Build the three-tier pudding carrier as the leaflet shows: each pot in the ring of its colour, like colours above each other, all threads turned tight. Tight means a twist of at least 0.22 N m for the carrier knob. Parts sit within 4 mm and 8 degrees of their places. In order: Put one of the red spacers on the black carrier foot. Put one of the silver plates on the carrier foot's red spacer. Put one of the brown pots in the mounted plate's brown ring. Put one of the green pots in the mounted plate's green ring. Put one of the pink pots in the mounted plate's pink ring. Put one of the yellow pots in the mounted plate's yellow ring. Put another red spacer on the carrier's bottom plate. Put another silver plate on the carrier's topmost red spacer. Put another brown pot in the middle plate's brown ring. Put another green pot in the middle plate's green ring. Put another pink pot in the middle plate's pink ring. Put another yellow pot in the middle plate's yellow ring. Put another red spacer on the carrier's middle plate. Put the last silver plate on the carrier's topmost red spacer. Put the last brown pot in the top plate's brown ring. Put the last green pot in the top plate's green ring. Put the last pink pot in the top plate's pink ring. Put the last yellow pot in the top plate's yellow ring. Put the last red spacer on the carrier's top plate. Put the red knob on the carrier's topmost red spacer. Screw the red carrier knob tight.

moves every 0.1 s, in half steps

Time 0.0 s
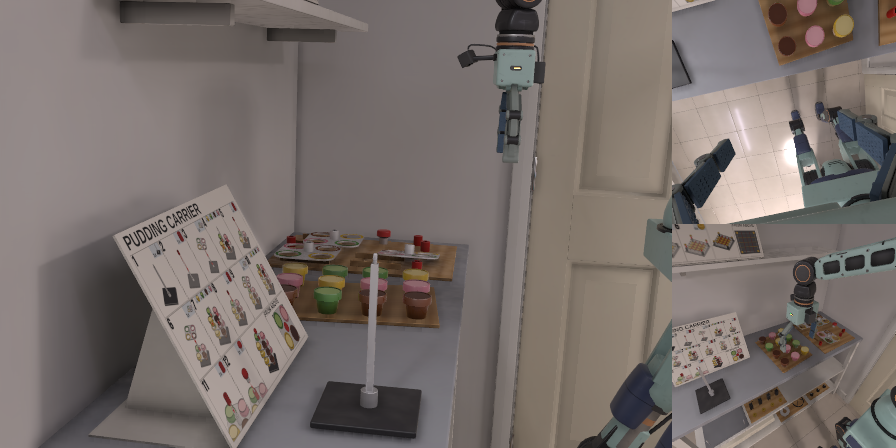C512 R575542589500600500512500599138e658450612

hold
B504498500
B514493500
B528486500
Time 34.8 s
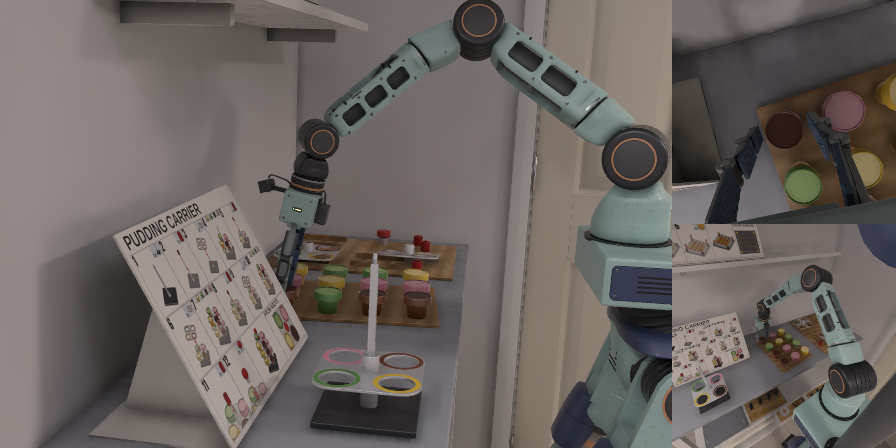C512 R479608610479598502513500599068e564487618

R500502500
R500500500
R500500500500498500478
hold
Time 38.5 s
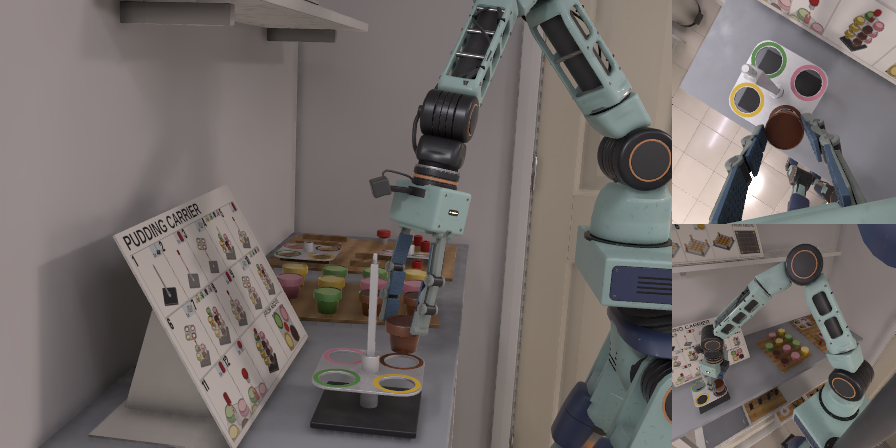C512 R528589513483598487440500580053e578467581

R498508498
R497526496
R497538496
R499544496
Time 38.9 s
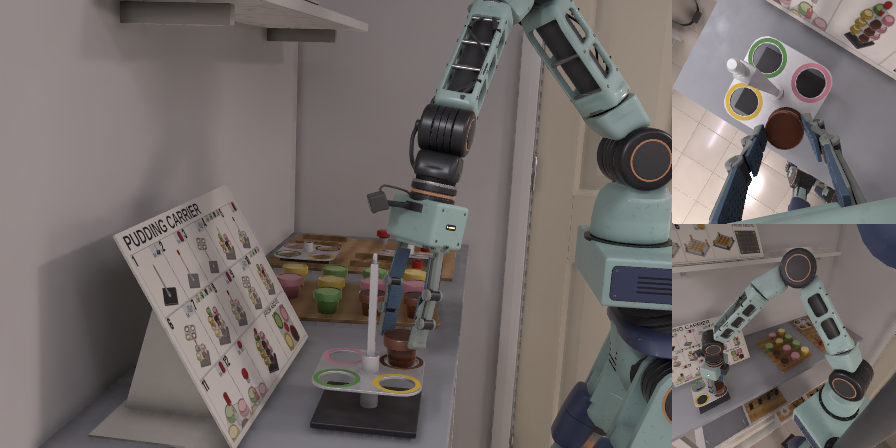C512 R528596512483598488440500580053e575470579

R500540500
R500528500
R500516500500500500514
R500506500
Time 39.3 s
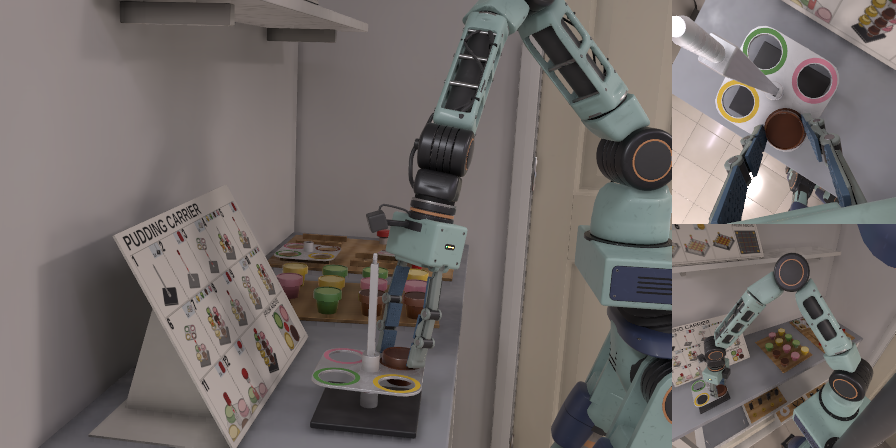C512 R528601512483598488440500580057e573472576

hold
hold
hold
hold
R499490504
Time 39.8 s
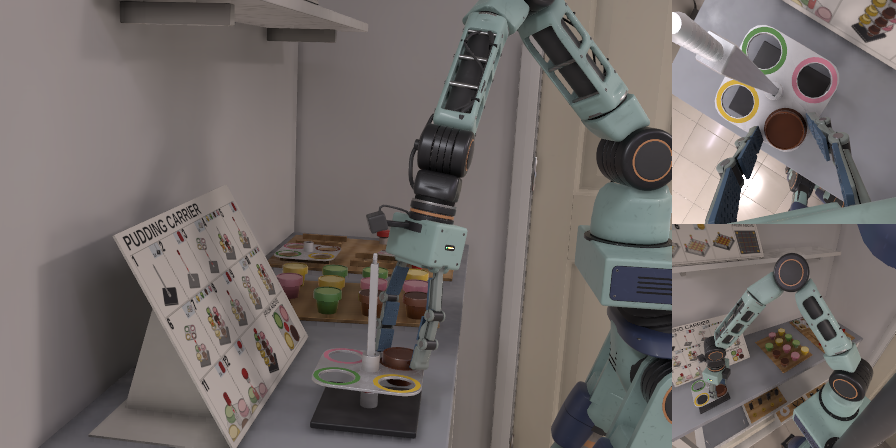C512 R528601512483598488440500580067e573472576

R496472513500502498500
R491464536502506498500
R479472569504510497500e510486549
R472486595503514495500e505490558
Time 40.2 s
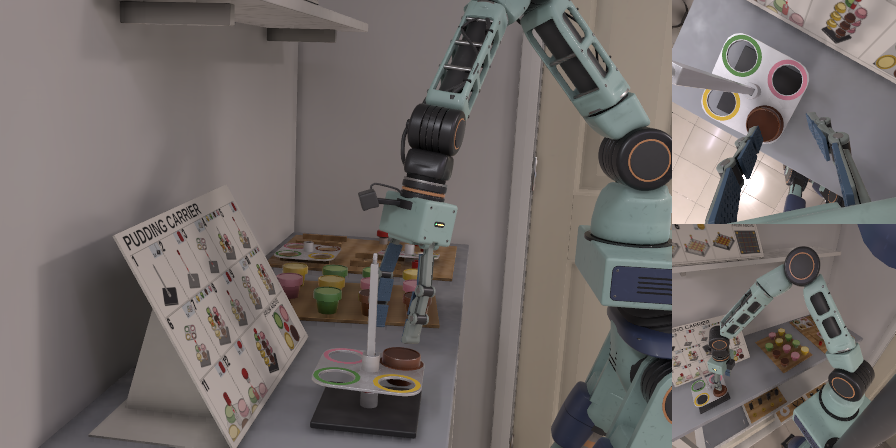C512 R525595523484598490445500583067e575469583

R467500604503516493500
R468506606503516493500
R468508606505516493500
R468506608505516493500
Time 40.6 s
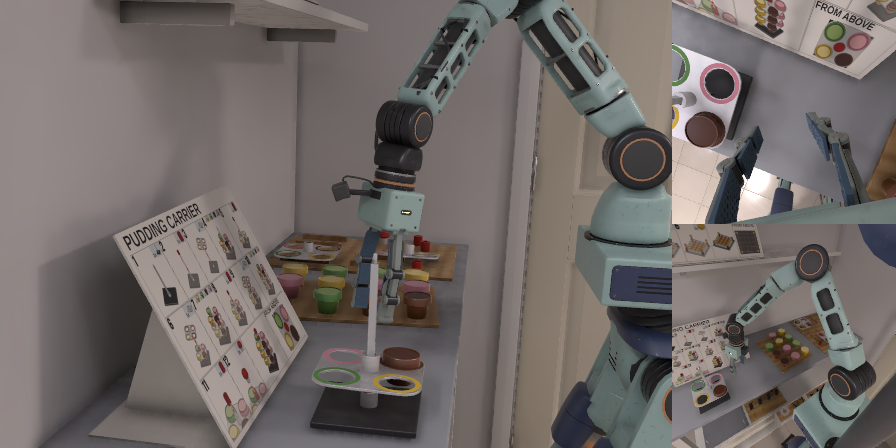C512 R518596547488599494455500590067e576469594

R470506606503516493500
R470506606503516495500
R468506606503516495500e495514548
R468508608505516493500
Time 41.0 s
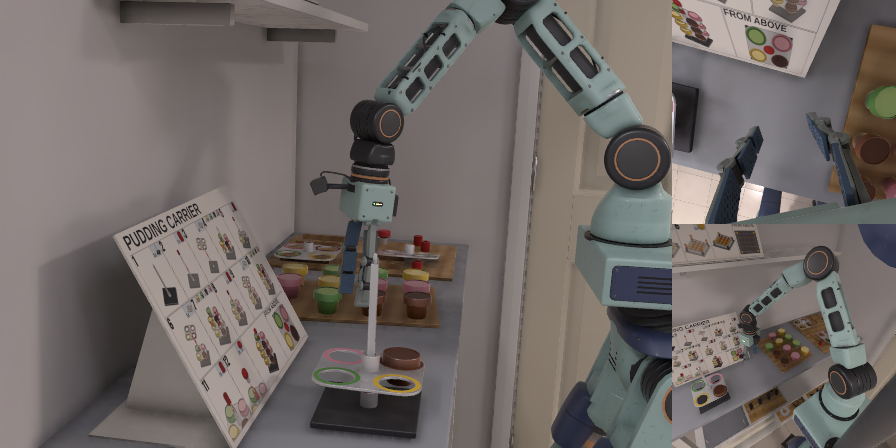C512 R511597570492600497467500594067e575471605

R468508606503516493500
R469506604503516493500
R470504606503516493500
R471506601503516495500
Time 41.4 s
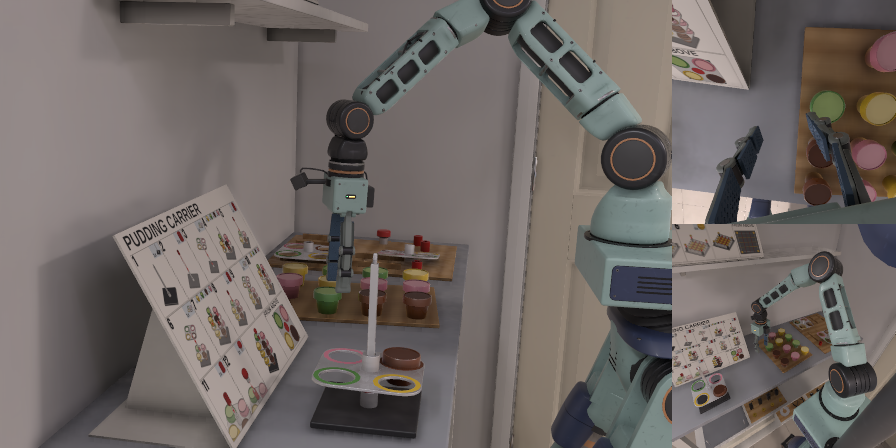C512 R504598593497600499478501598067e574475615

R473506593503514495500
R478504576501512496500e492524534
R484504552502508498500
R492502530502504500500
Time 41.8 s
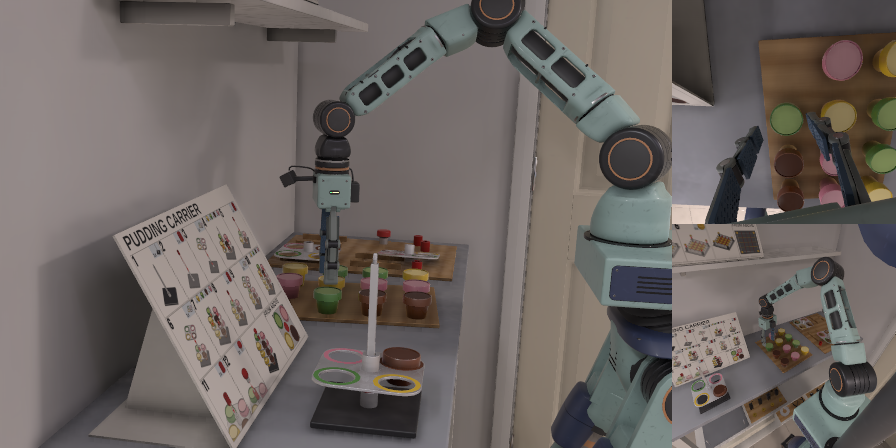C512 R500600608500600500486500599067e572480622

R498500511
hold
hold
hold
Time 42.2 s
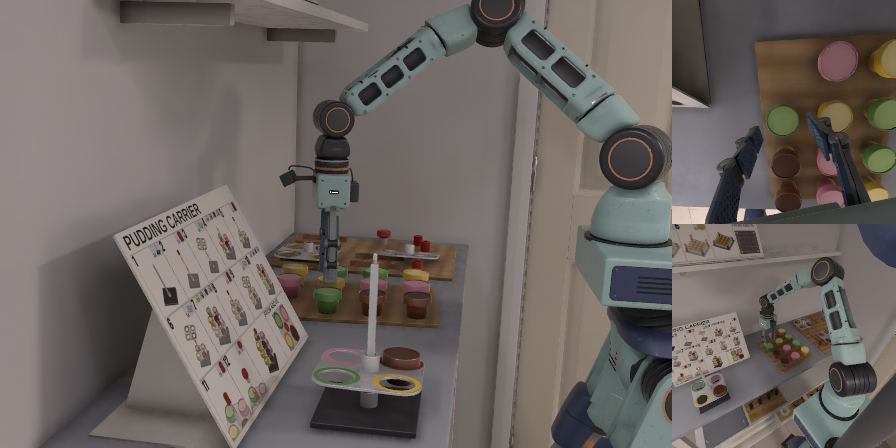C512 R500599608500600500486500599067e572480622

R500510498
R499522496
R499534496
R500536498
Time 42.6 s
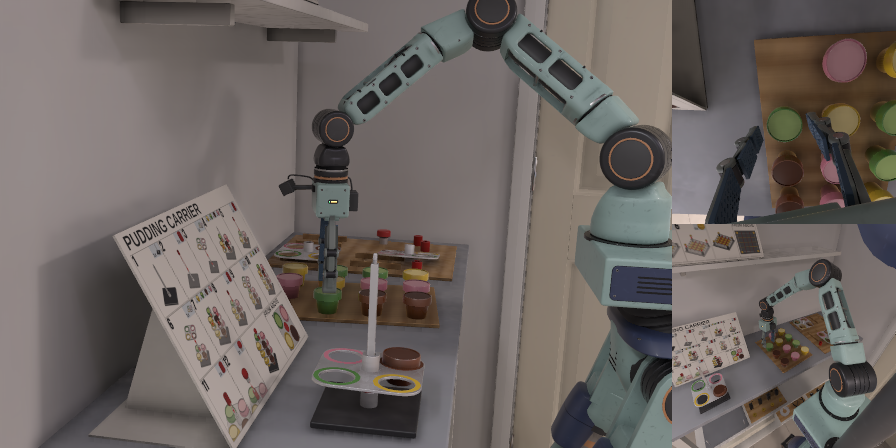C512 R500605608500600500486500599067e570482622

R502530500
R500520500
hold
hold
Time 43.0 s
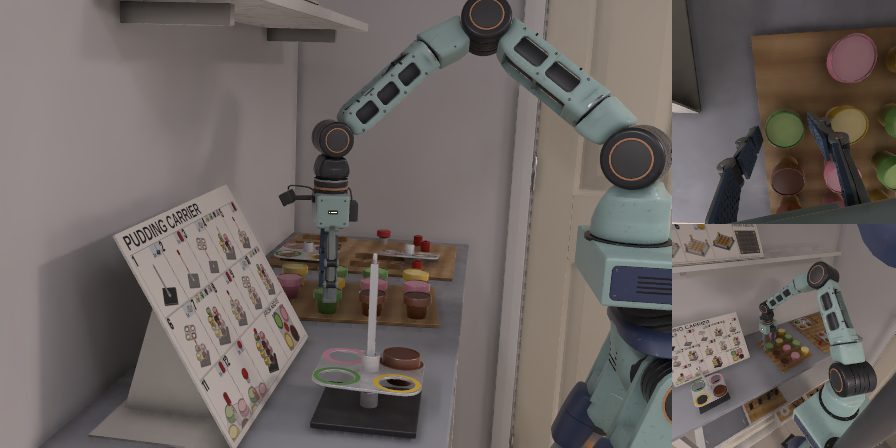C512 R500608608500600500486500599067e568484622

R500500500500500500479
hold
hold
hold
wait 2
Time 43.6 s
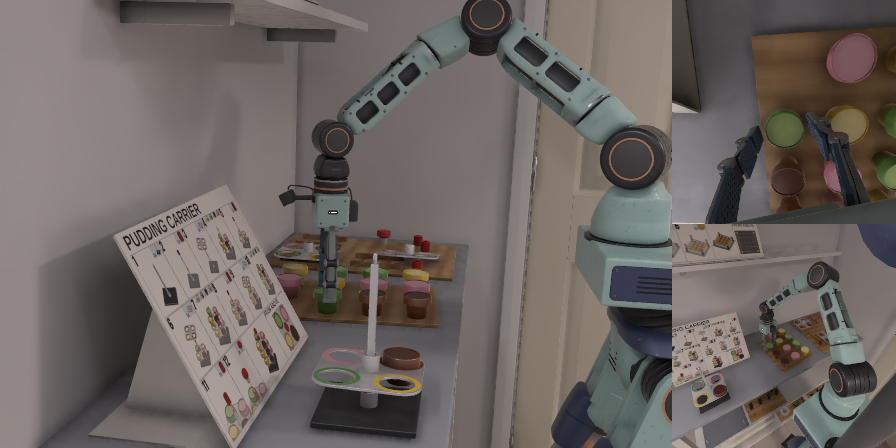C512 R500608608500600500486500599063e568484622

hold
hold
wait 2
R500498498
R500484490500500500490
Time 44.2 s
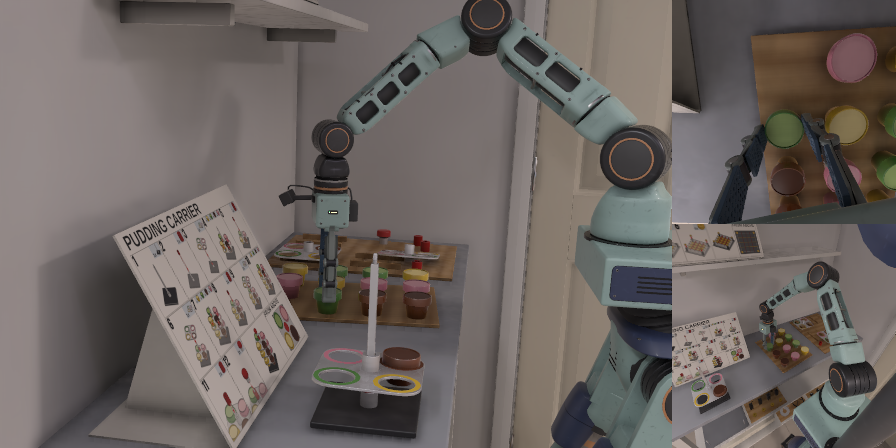C512 R500608608500600500486500599053e568484622

R499468476
R499460443
R496460415
R495468401e494488456
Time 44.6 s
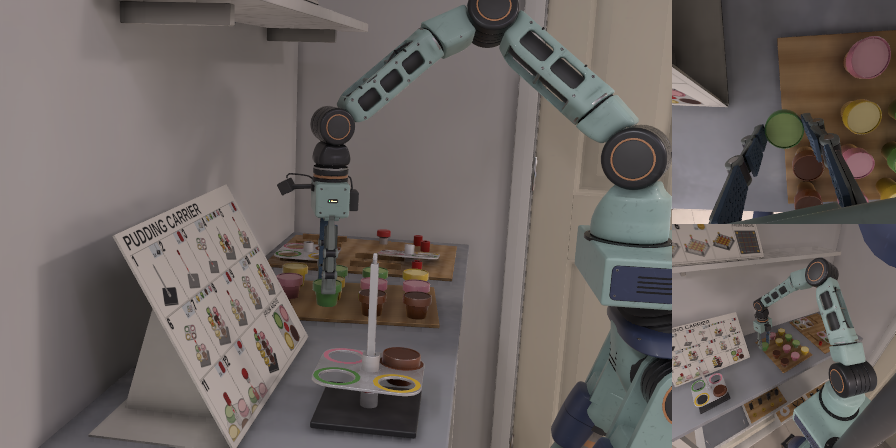C512 R499601596500600500486500599053e569480615

R496474399
R496480397
R495482393498502500500
R495484393
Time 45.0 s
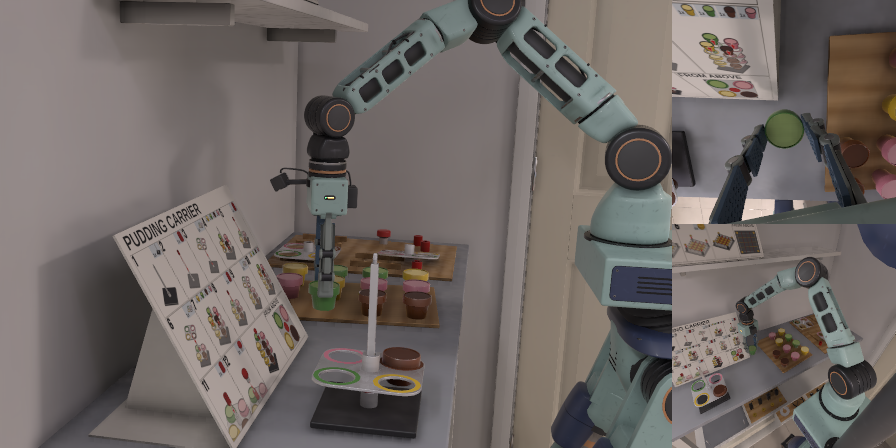C512 R498596573500600500487500599053e566479605

R496484395
R495484393
R496484395e482516451
R495484393
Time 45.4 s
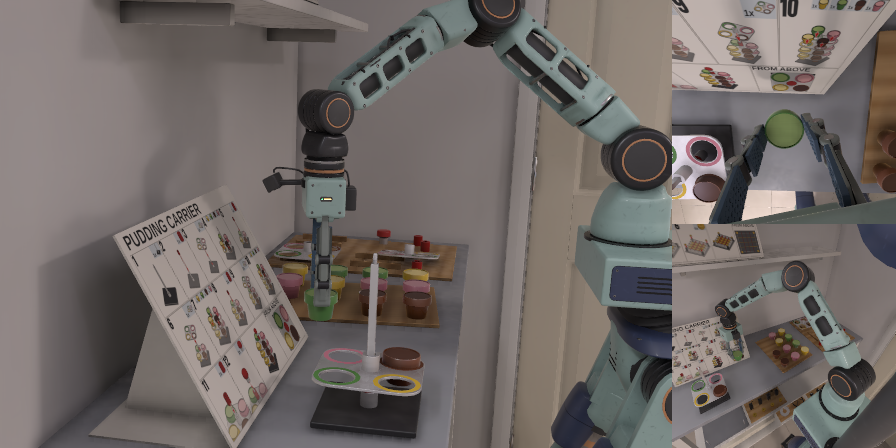C512 R497593550500600500487500599053e563481593

R495484393
R496484395
R498484394498502500500
R498484396
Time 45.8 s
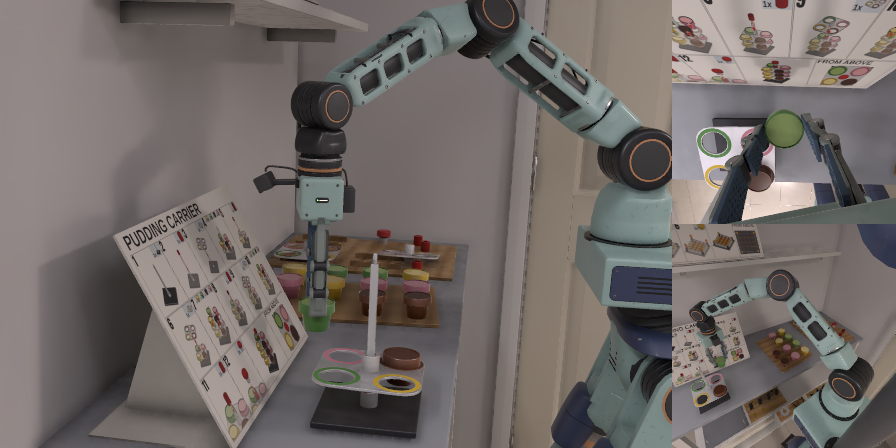C512 R496589527500600500488500599053e559487579

R502484394
R510484394
R519486398e500528439
R534494416e505516454
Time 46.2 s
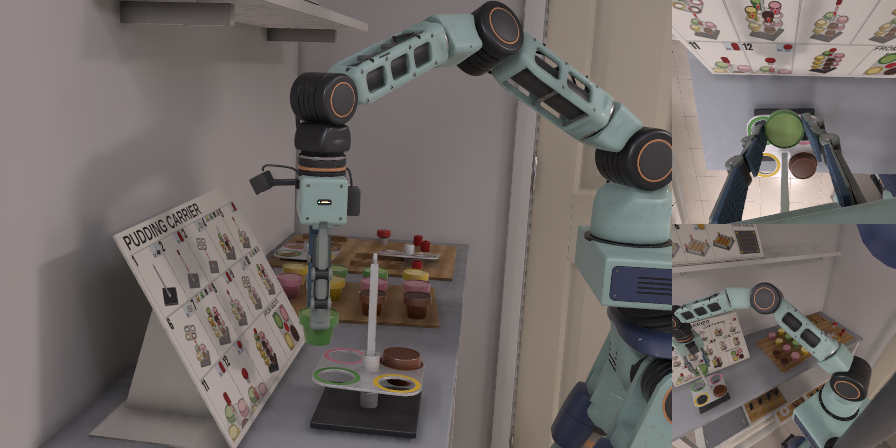C512 R498586504500600500488500599053e559493564

R543508441
R533518469
R514524489
R502518500
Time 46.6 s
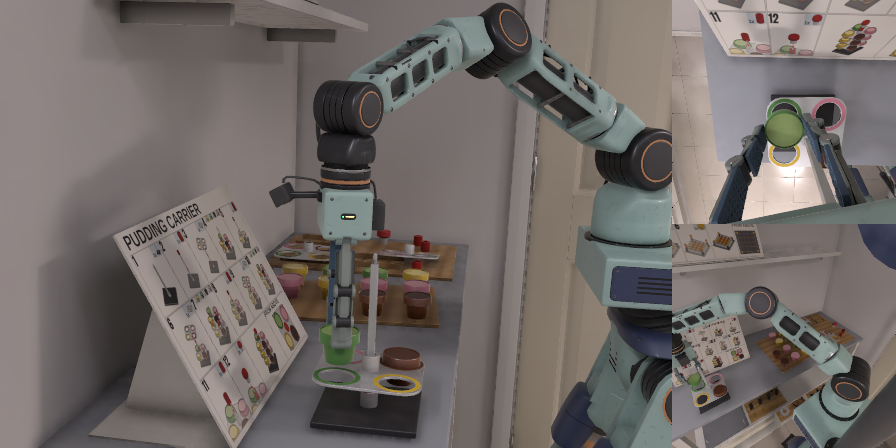C512 R505589495500600500488500599053e560494559

R500506500
hold
hold
R498516500
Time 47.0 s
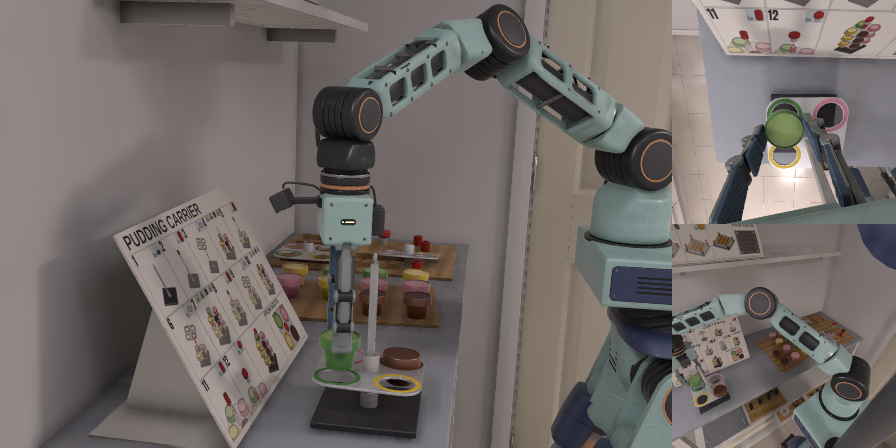C512 R505590495500600500488500599053e560494559

R496532501500502500500
R496544501
R498544500
R500534500
